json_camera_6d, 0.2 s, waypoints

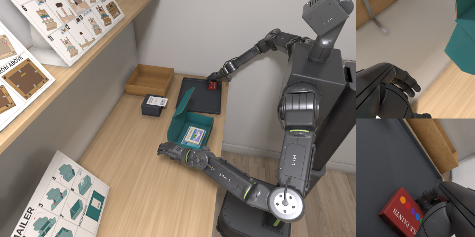R 245 -235 1632, -1 57 82, -99 -14 8, 72, tips 13 -3 105, 18 81 107, 4 83 105, -10 84 102, -23 84 88. L -45 148 982, -45 41 79, 71 71 3, 36, tips 13 -15 104, 18 -64 106, 4 -63 105, -11 -64 102, -23 -66 92. Base. Camera 1763, 1 -73 -69
{"right": {"position": [0.245, -0.235, 1.632], "rotation": [-0.160, 0.809, -0.566, -0.987, -0.138, 0.082], "gripper": 0.072, "thumb": [0.013, -0.003, 0.105], "index": [0.018, 0.081, 0.107], "middle": [0.004, 0.083, 0.105], "ring": [-0.010, 0.084, 0.102], "little": [-0.023, 0.084, 0.088]}, "left": {"position": [-0.045, 0.148, 0.982], "rotation": [0.550, -0.571, 0.610, 0.705, 0.709, 0.027], "gripper": 0.036, "thumb": [0.013, -0.015, 0.104], "index": [0.018, -0.064, 0.106], "middle": [0.004, -0.063, 0.105], "ring": [-0.011, -0.064, 0.102], "little": [-0.023, -0.066, 0.092]}, "base": [0.000, 0.000, 0.000]}

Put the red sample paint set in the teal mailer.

{"right": {"position": [0.245, -0.233, 1.634], "rotation": [-0.160, 0.810, -0.564, -0.987, -0.138, 0.080], "gripper": 0.075, "thumb": [0.013, -0.005, 0.104], "index": [0.018, 0.085, 0.105], "middle": [0.004, 0.084, 0.105], "ring": [-0.010, 0.084, 0.102], "little": [-0.024, 0.085, 0.088]}, "left": {"position": [-0.045, 0.148, 0.981], "rotation": [0.550, -0.571, 0.610, 0.705, 0.709, 0.028], "gripper": 0.036, "thumb": [0.013, -0.014, 0.104], "index": [0.018, -0.064, 0.105], "middle": [0.004, -0.064, 0.105], "ring": [-0.011, -0.064, 0.102], "little": [-0.023, -0.066, 0.092]}, "base": [0.000, 0.000, 0.000]}
